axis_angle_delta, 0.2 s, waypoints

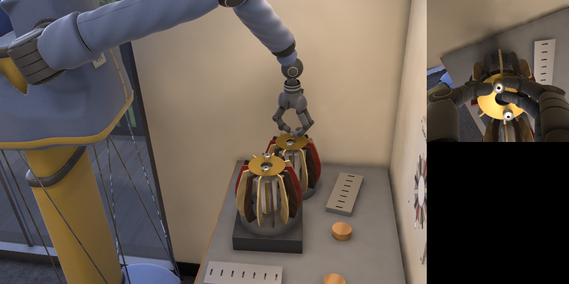R 767 164 226, 0 0 -100, 88 -47 0, 15, tips 0 -20 157, 15 16 159, -15 19 160. Base. Camera 780 -1311 1071, -19 84 -51, 98 16 -10

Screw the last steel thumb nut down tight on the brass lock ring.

position: 0.1 0.1 0.0; rotation: 0.00 -0.02 -1.00 25.2; gripper: 0.0; thumb: 0.0 0.4 -0.1; index: 0.0 -0.3 -0.1; middle: 0.0 -0.5 -0.2
base: 0.0 0.0 0.0
